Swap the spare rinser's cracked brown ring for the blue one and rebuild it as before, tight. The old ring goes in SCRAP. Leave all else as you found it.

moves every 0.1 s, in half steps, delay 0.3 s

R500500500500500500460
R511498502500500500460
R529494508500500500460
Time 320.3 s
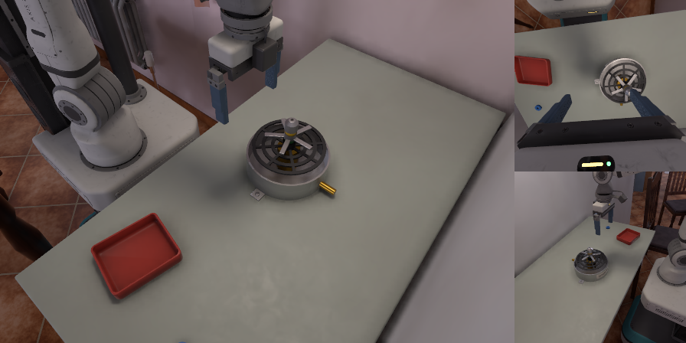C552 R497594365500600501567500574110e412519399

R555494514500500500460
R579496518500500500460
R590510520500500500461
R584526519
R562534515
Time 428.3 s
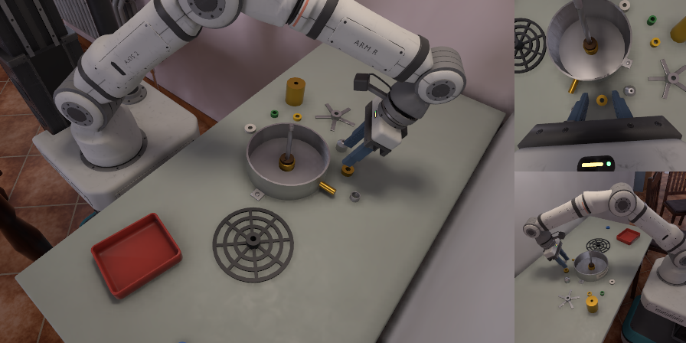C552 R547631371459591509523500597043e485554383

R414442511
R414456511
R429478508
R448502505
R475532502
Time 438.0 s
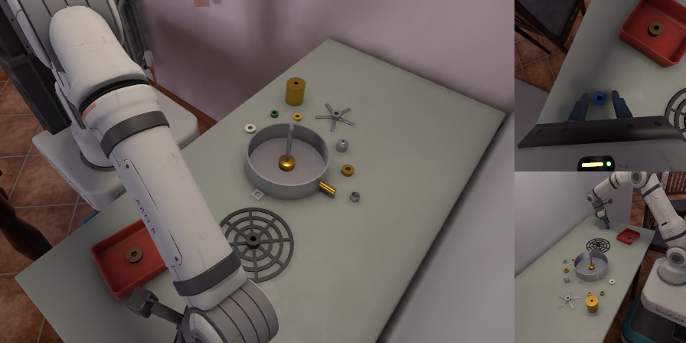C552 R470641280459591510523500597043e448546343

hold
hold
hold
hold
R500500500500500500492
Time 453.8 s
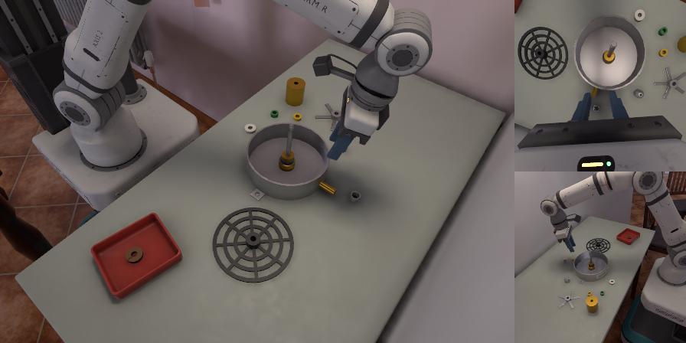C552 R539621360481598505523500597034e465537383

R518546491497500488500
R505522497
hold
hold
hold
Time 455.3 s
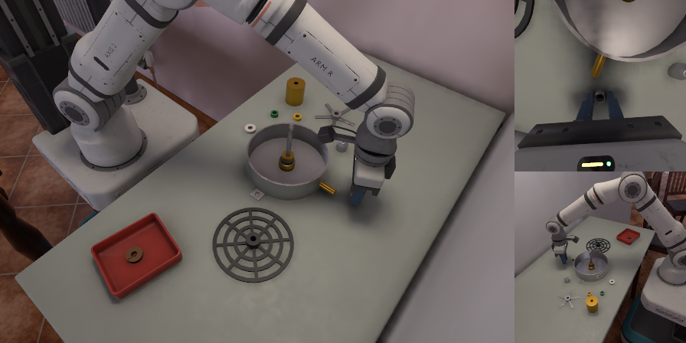C552 R552646353500600500523500597021e473544378

R500500500500500500493
R500500500500500500504
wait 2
R500480500
R497458502
R486432507
R474416515
R459410525
R444416534
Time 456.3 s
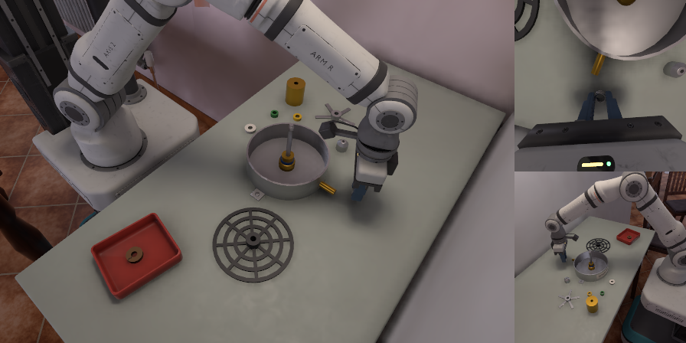C552 R552642353500600500523500597020e472543379

R434424541
R429432544
R422442549
R420452550
R427468545
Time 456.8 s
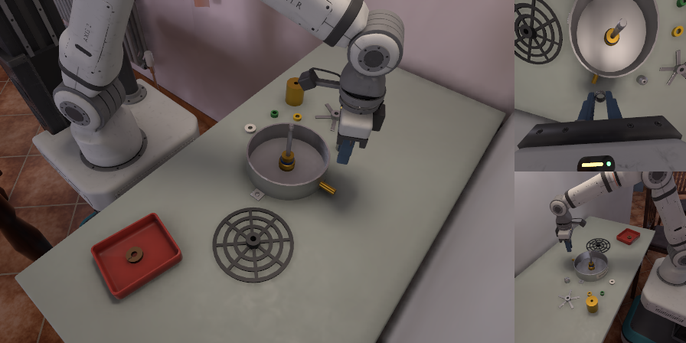C552 R540620360501600500523500597020e455531386

R440486539
R461508525
R482520512
R495522503
R500516500
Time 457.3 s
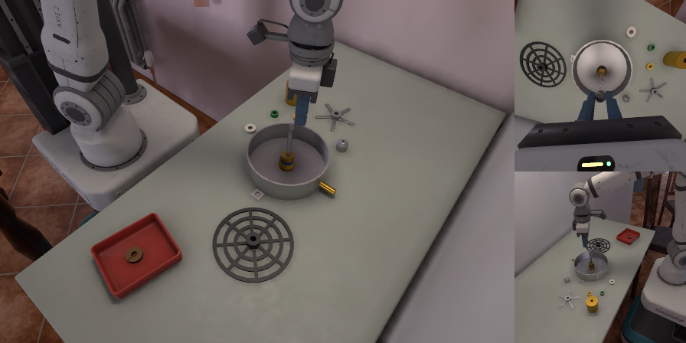C552 R520609373501600500523500597020e433522394

R500512500
R500510500
R500506500
hold
hold
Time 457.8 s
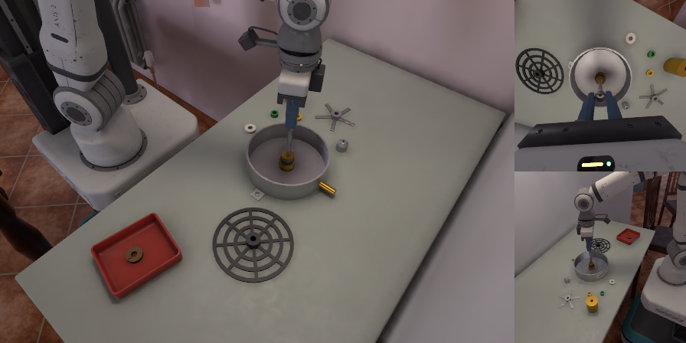C552 R518614374500600500523500597020e433522394

R500518500
R500538500
R502556499
R500564500
R500564500
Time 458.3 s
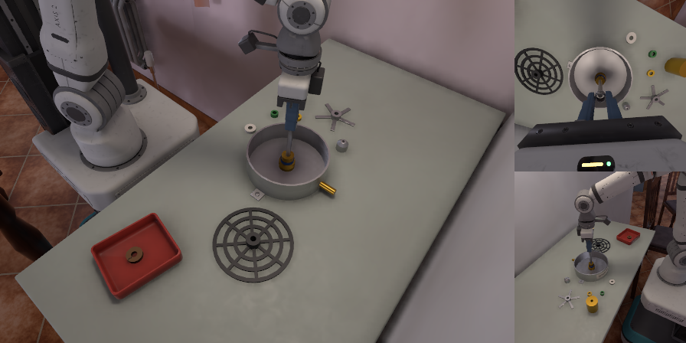C552 R517616374500600500523500597020e433522394

R500558500
R500542500
R500526500500500500514
R498512501
R500504500
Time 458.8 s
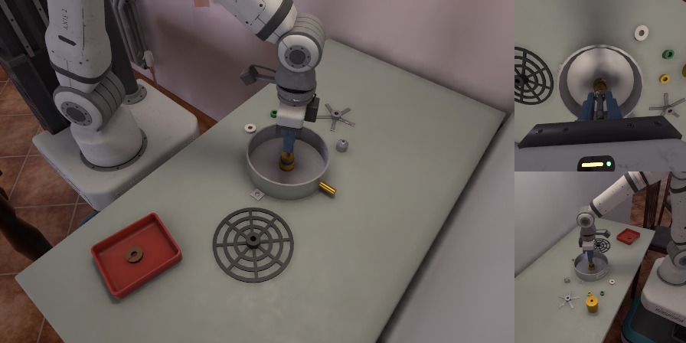C552 R518631374500600500523500597020e441524392

hold
hold
hold
hold
hold
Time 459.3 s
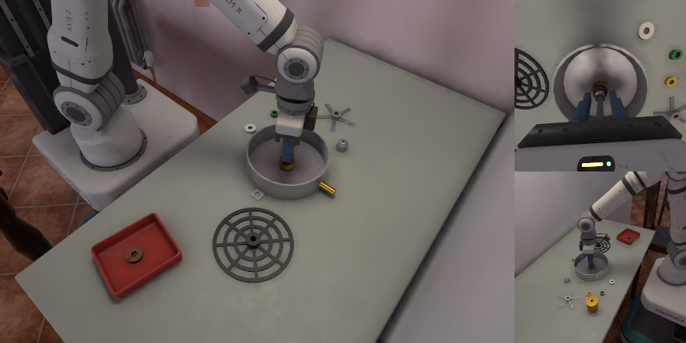C552 R518636374500600500523500597034e443525392

R500480500
R500460500
R498438501
R500422500
R500420500
R497428502500500500507
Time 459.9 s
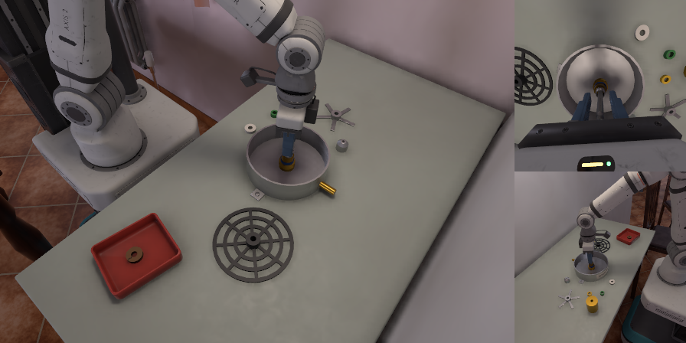C552 R518632374500600500523500597034e440524392

R492448513
R481470526
R468492550
R453510567
R446530575
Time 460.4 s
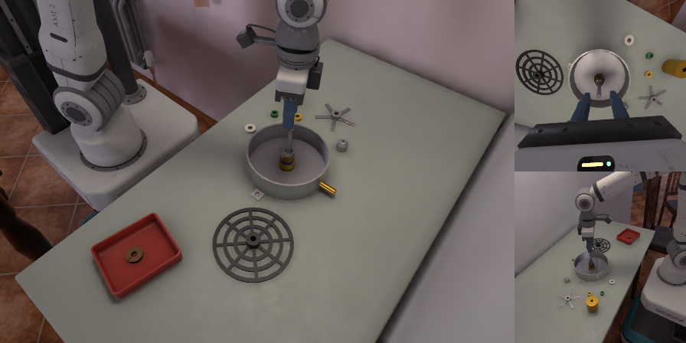C552 R516612376500600500523500597040e431521395

R448546574
R454562568
R458572561
R470582546
R479582530
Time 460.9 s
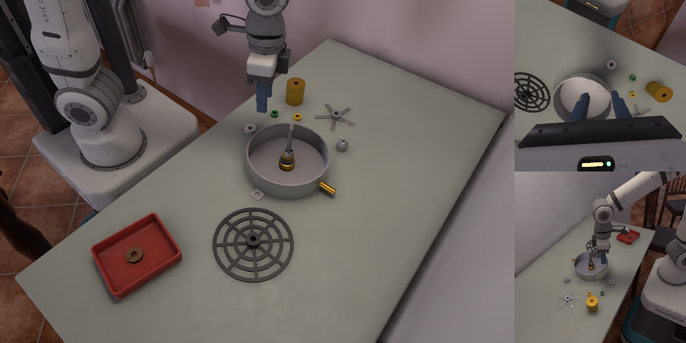C552 R505618392500600500523500597041e420520399

R489566517
R494544506
R498522501
hold
R500500500
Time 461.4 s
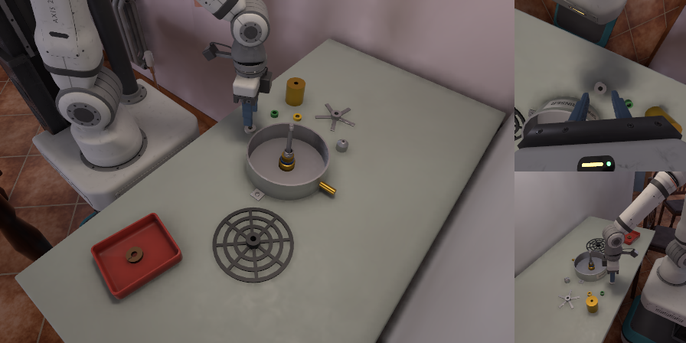C552 R497639403500600500523500597041e425520400

hold
R500502500
R500512500
R500526500
R500530500
R500526500500500500479
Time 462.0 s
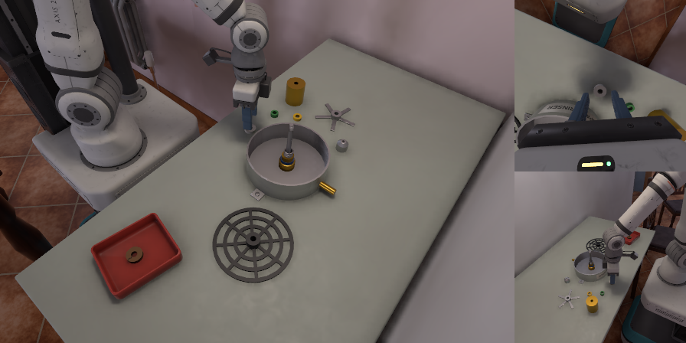C552 R497641403500600500523500597041e427521400

R500518500
hold
hold
R500500500
hold
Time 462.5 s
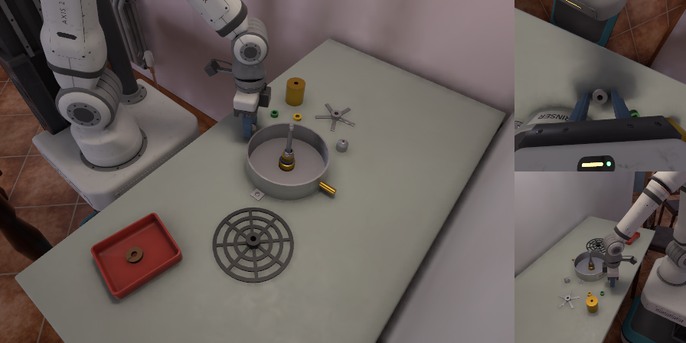C552 R497648403500600500523500597036e432522400

hold
R500500500500500500492
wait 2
R500482500
R501460497
R505436490
R513420480
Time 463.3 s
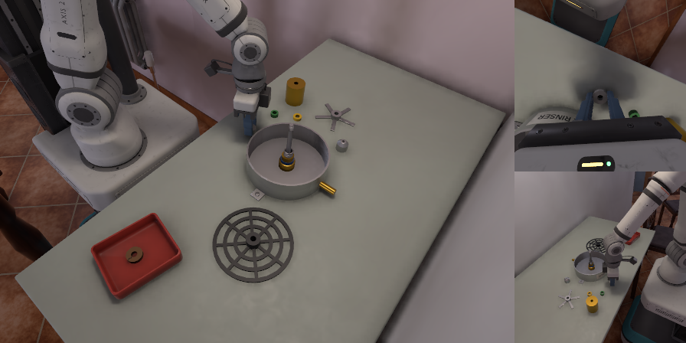C552 R497648403500600500523500597025e433522400

R523414466
R531416456
R538422444
R542430437
R548442431
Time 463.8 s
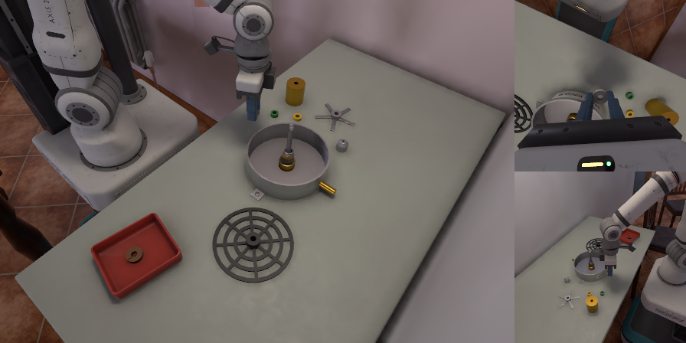C552 R500630399500600500523500597025e422520399

R550452430
R545468437
R537486447
R524506468
R512520485
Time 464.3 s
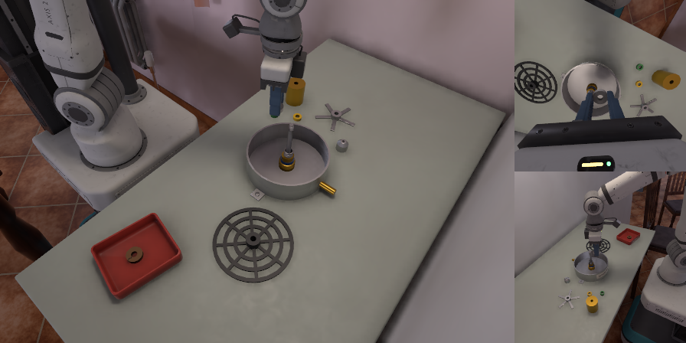C552 R512612382500600500523500597025e426520397

R502520496
R500516500
R500514500
R500512500
hold
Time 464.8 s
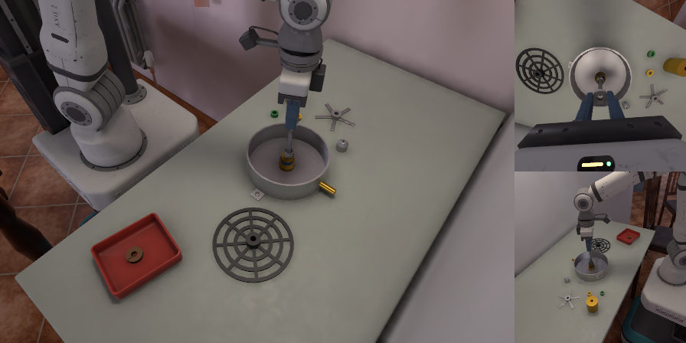C552 R518613374500600500523500597025e433522394

hold
R500500500
hold
R500502500
R500514500
R500530500
R500546500
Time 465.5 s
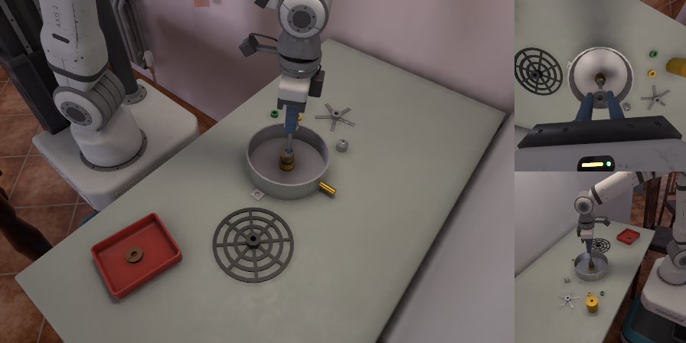C552 R518616374500600500523500597025e434522394

R500556500
R500556500
R500548500
R498534501
R498520501500500500516
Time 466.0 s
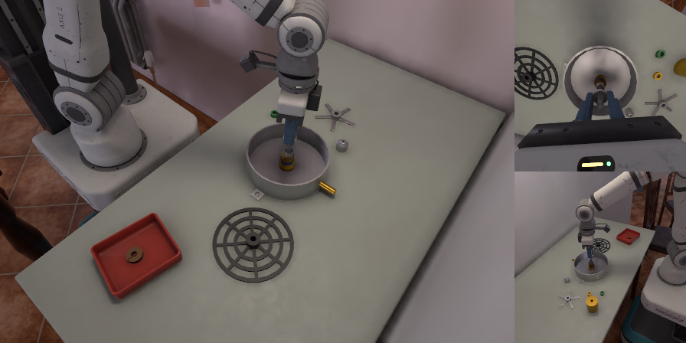C552 R518624374500600500523500597025e438523393

R501508502
hold
R500500500
hold
hold
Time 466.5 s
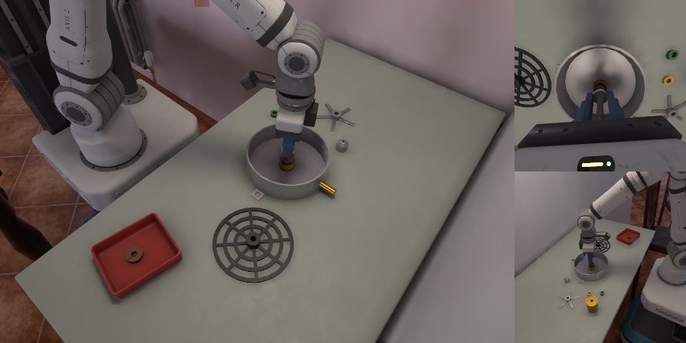C552 R517634374500600500523500597025e441524392

hold
hold
R500482500
R500462500
R498440501
R498426501500500500521
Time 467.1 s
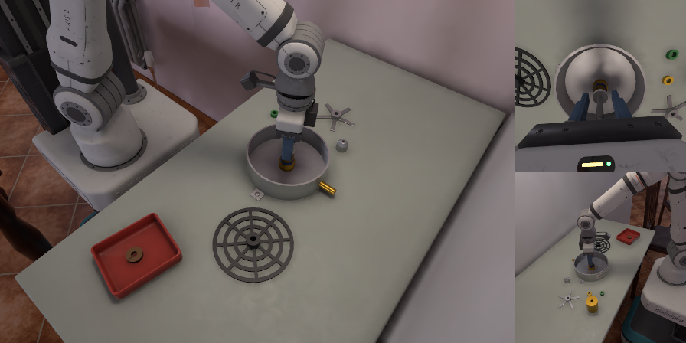C552 R518633374500600500523500597041e441524392

R500426500
R499436503
R503456519
R506474542
R511488569
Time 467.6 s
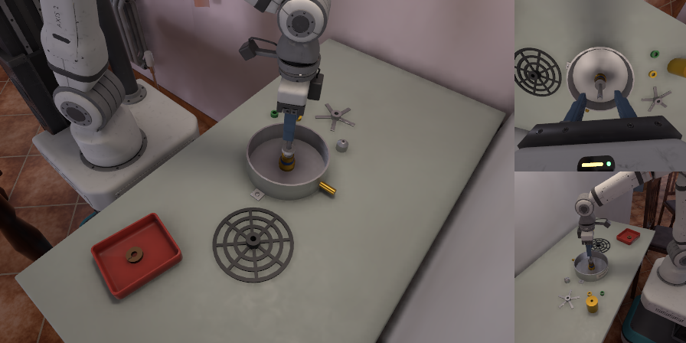C552 R518616374500600500523500597056e434522394

R515496588
R514504598
R515512600
R515518600
R515522600502500499500
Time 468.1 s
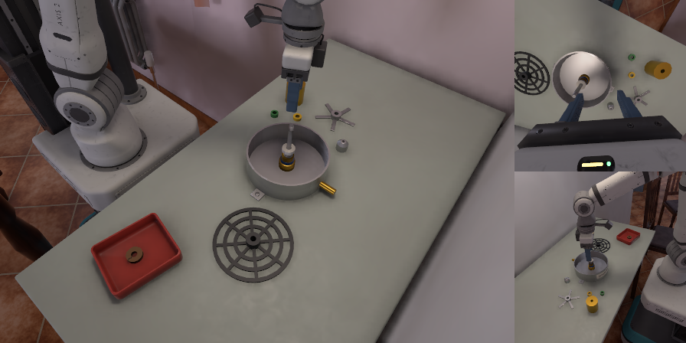C552 R520611391500600500523500597062e432522397

R516530597
R516536594
R512544585
R510548570
R505544544
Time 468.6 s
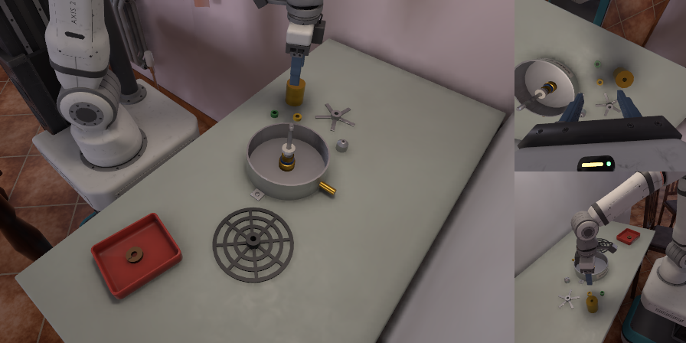C552 R524617418500600500523500597062e438523403

R504536521
R502520506
hold
hold
hold
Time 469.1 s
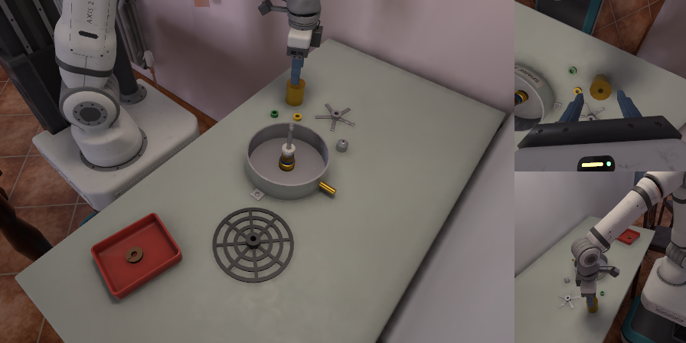C552 R526629431500600500523500597062e446526409

R500518500
R500536500
R500540500
R500536500500500500460
R500522500500500500460
R502510499500500500460
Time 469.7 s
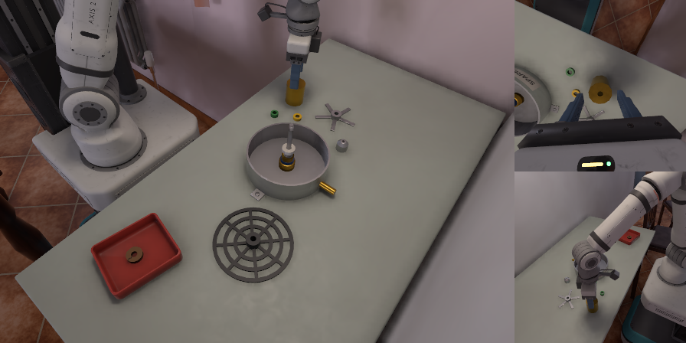C552 R526633431500600500523500597062e448527410

R500502500500500500460
R500502500500500500490
R500502500500500500490
R500502500500500500490
hold
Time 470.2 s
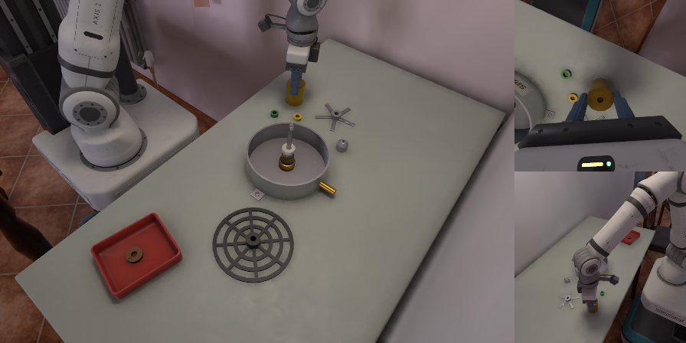C552 R526638431500600500523500597047e450528410

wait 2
R499482498
R499460496
R497432481
R495414463
R491414442
R488422427
R487432413
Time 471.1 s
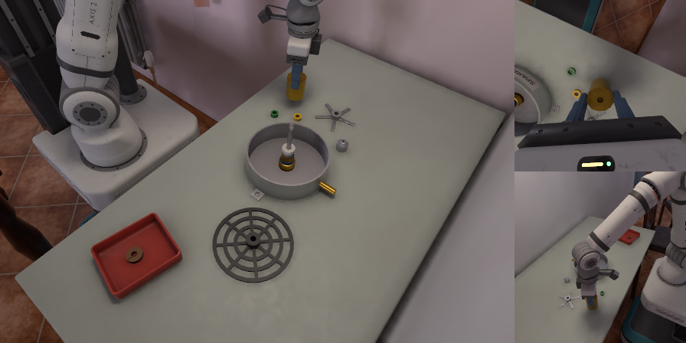C552 R526630429500600500523500597047e446526409

R485440407
R486448404
R485454400
R486460397
R484466398
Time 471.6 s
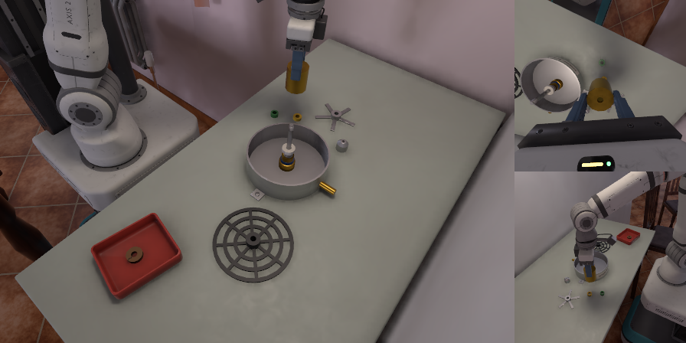C552 R523611412500600501523499597047e434522401

R486478404
R489490417
R492512443
R496532472
R499548491
